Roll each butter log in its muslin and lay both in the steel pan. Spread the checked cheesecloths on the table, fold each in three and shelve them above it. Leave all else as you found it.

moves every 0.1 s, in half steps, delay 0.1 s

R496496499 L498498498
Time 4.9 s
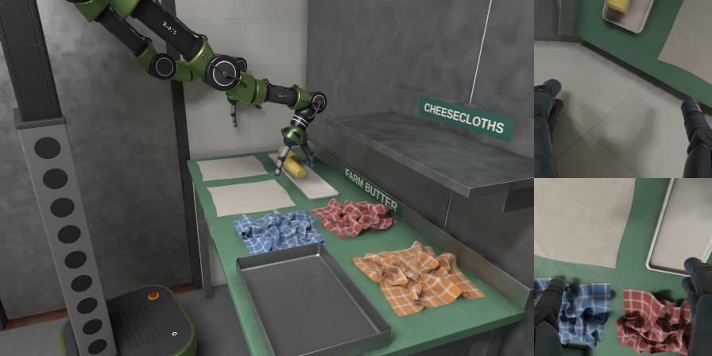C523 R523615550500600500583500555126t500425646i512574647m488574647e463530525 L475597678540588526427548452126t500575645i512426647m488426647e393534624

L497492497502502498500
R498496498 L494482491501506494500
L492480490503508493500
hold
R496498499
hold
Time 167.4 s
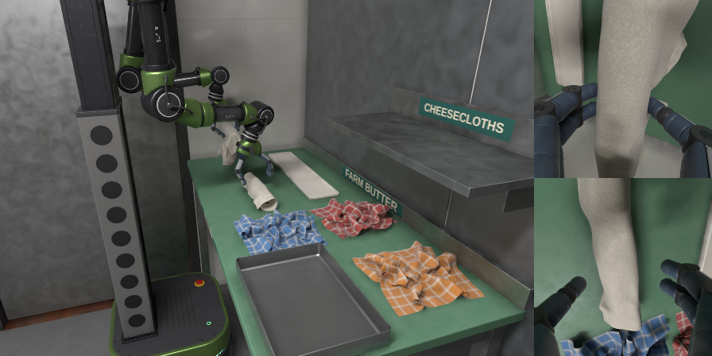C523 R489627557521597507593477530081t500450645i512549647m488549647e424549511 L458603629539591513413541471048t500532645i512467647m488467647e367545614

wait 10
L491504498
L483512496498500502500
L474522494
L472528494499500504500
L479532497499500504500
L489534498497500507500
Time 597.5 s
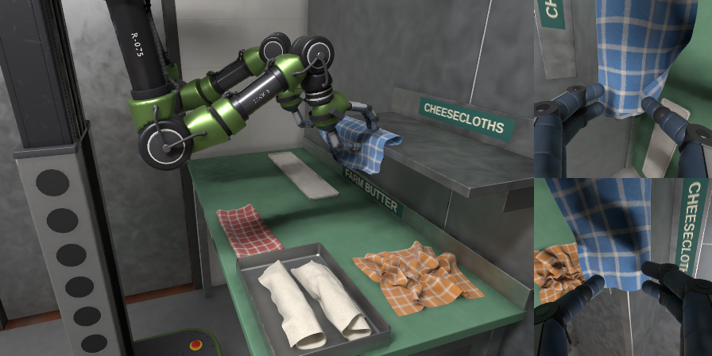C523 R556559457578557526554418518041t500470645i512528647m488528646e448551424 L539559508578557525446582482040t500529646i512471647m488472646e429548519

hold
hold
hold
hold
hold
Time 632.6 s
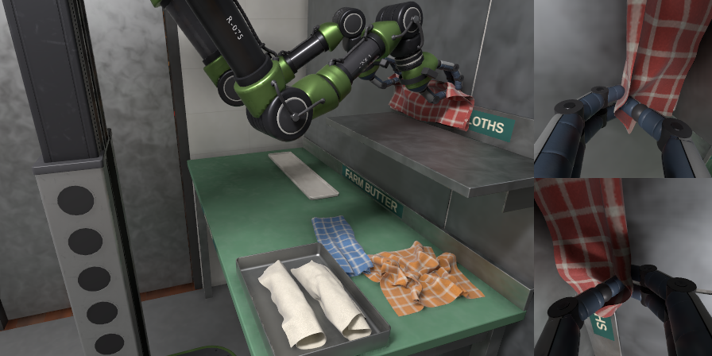C523 R613536477588539528537408512000t500495642i512507644m488507645e504537424 L596536527588539529463592488000t500504645i512494647m488493647e477537507

hold
hold
R495502497500500502500 L496502499500500502500
R493508497499500504500 L496508499
R491516496497500507500 L491516498499500506500
R489522496497500507500 L489522496497500507500
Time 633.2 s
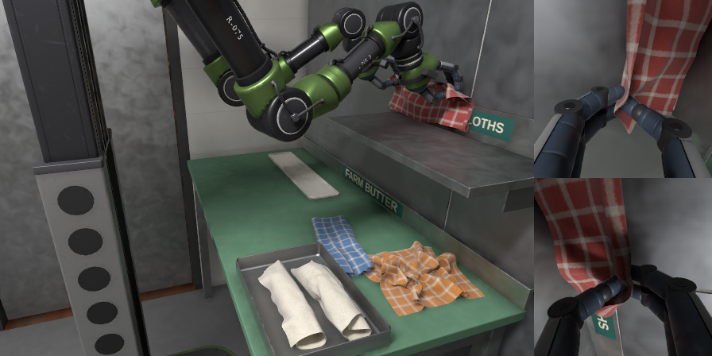C523 R612537476587540528538408512000t500495642i512507644m488507645e504537424 L596536527587540529462592488000t500504645i512494647m488493647e477537507

R487524495498500509500 L485524495496500509500
R485524495498500509500 L483524496496500509500
R482522494498500509500 L480522494498500509500
R480522494498500509500 L480522494498500509500
R480520492498500509500 L480520494498500509500
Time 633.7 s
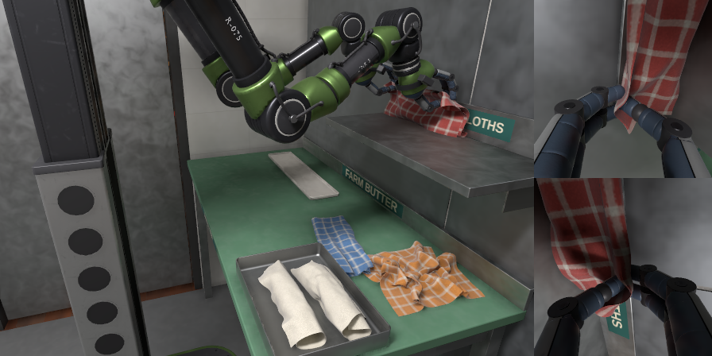C523 R610542476585546527544411514000t500495642i512507644m488507645e503538423 L593542526585546528456589486000t500504645i512494647m488493647e476538507

R478520493496500509500 L480520494498500509500
R478518493496500509500 L478518493498500509500
R478518493497500507500 L476520493498500509500
R478518493497500507500 L476518493496500509500
R477520491498500509500 L478518493496500509500
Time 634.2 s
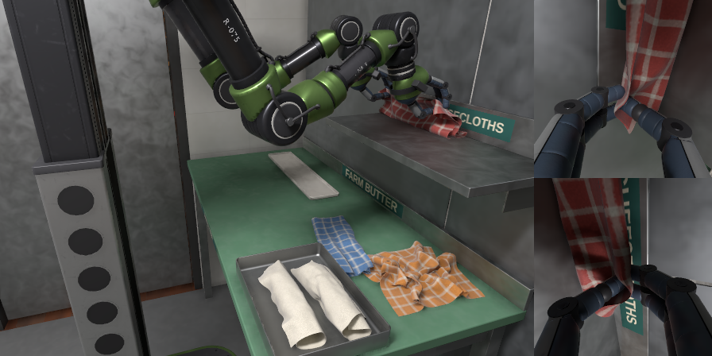C523 R606547474582551526549414516000t500495642i512507644m488507645e501539422 L589547525581552527451586484000t500504645i512494647m488493647e474539507

R477520491496500509500 L478518493496500509500
R477520491496500511500 L478520493498500509500
R478520493496500511500 L478520493498500509500
R478518493496500511500 L478520493496500511500
R478518493496500511500 L478518495496500511500
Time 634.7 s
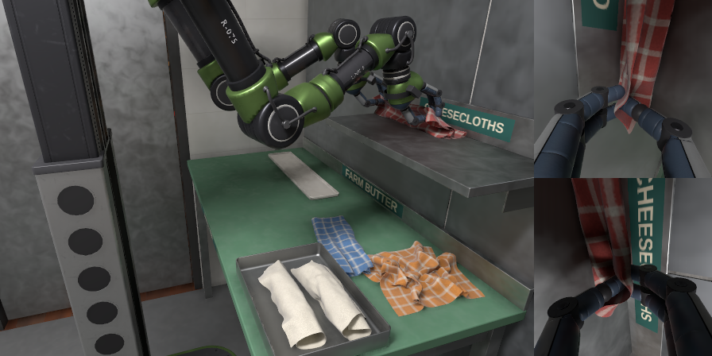C523 R601551473578558525555418518000t500495642i512507644m488507645e499540421 L585551523578558525445582482000t500504645i512494647m488493647e472540507

R478518493496500511500 L478520495496500511500
R478520493496500511500 L478520495496500511500
R478520493496500511500 L478520493496500511500
R478520493496500511500 L478518493497500513500
R480518492496500511500 L478518493496500511500
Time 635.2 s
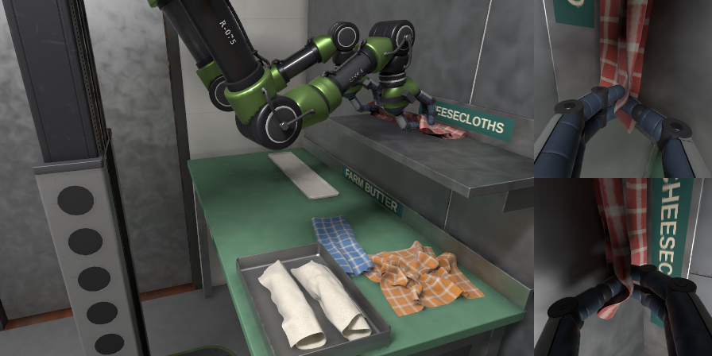C523 R597556471573565523561424520000t500495642i512507644m488507645e499540421 L580556522573565524439576480000t500504645i512494647m488493647e471540507

R482516494498500511500 L480514494496500511500
R485512495498500509500 L485512495t500480488
L489506498499500504500
hold
hold
